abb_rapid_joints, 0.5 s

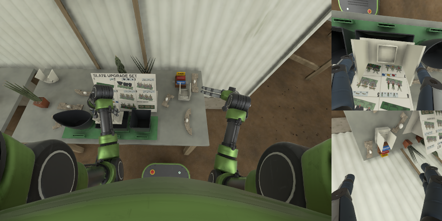R joints 16 -7 116 -2 -64 -92, 565 -272 292, 68 45 -58, -24 88 40, 126, tips 0 -81 142, 12 80 143, -12 80 143. L joints 12 -1 108 -40 -95 -109, 446 368 217, 1 1 -100, 1 100 1, 126, tips 0 74 145, 12 -70 147, -12 -71 147. Torso joints 813. Base. Camera 94 0 997, 43 1 -90, 2 -100 0
T_ROB_R: MoveAbsJ [15.6,-7.2,115.9,-2.4,-63.6,-92.3], vmax, fine, tool0;
T_ROB_R: g_MoveTo 126.1;
T_ROB_R: Set_thumb [0.0,-81.2,142.3];
T_ROB_R: Set_index [11.5,80.5,143.1];
T_ROB_R: Set_middle [-11.5,80.1,143.1];
T_ROB_L: MoveAbsJ [11.6,-1.1,107.5,-39.8,-94.6,-109.4], vmax, fine, tool0;
T_ROB_L: g_MoveTo 126.1;
T_ROB_L: Set_thumb [0.0,73.6,145.3];
T_ROB_L: Set_index [11.5,-70.3,146.6];
T_ROB_L: Set_middle [-11.5,-71.0,147.0];
Set_torso [812.9];
Set_base [0.0,0.0,0.0];

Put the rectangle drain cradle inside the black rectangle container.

T_ROB_R: MoveAbsJ [15.7,-7.2,115.9,-2.3,-63.6,-92.4], vmax, fine, tool0;
T_ROB_R: g_MoveTo 125.7;
T_ROB_R: Set_thumb [0.0,-81.1,142.3];
T_ROB_R: Set_index [11.5,81.2,142.8];
T_ROB_R: Set_middle [-11.5,80.0,143.1];
T_ROB_L: MoveAbsJ [10.6,-2.3,99.0,-39.3,-88.4,-102.2], vmax, fine, tool0;
T_ROB_L: g_MoveTo 112.6;
T_ROB_L: Set_thumb [0.0,64.0,148.5];
T_ROB_L: Set_index [11.5,-59.4,149.6];
T_ROB_L: Set_middle [-11.5,-64.1,149.1];
Set_base [0.1,0.0,0.0];
